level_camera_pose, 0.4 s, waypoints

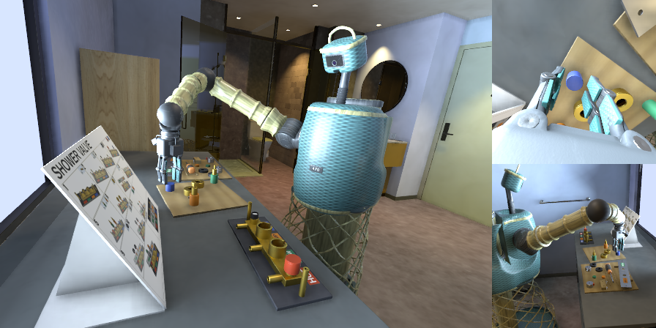R -258 304 870, 0 100 0, 71 0 70, 43. Base. Camera 364, 2 25 97, 100 -9 0
R436576467500600500571500570043 B500500500

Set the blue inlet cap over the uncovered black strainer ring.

R436581467
